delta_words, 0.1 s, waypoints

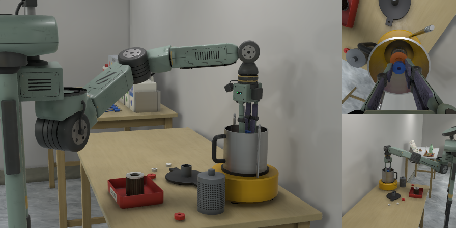R 241 337 1538, 0 100 0, 70 0 71, 29. Base. Camera 557, 0 19 98, 100 0 0

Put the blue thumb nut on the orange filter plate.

R down 3 tipaway 0 close 5 B500500500
